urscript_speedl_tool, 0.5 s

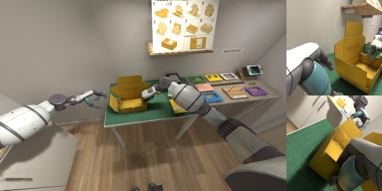R 16 648 510, -17 96 22, -97 -12 -22, 0, tips 21 46 152, 25 70 154, 9 55 78. L -318 586 449, 67 74 0, -33 29 -90, 43, tips 21 -16 153, 21 -105 155, 8 -54 93. Base. Head -9 49. Camera 688, 0 75 66, 100 0 0

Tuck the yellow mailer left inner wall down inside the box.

speedl(in_tool([0.000, 0.000, 0.000, 0.00, 0.00, 0.00]), a=5) # right
rq_move(255) # right
set_thumb([0.000, 0.000, 0.000]) # right
set_index([0.000, 0.000, 0.000]) # right
set_middle([0.000, 0.000, 0.000]) # right
speedl(in_tool([0.000, -0.003, -0.001, -0.12, -0.30, 0.63]), a=5) # left
rq_move(184) # left
set_thumb([0.000, -0.004, 0.000]) # left
set_index([0.000, 0.018, 0.000]) # left
set_middle([0.000, 0.000, -0.002]) # left
set_base([0.000, 0.000, 0.000])
set_head([0.00, 0.00])
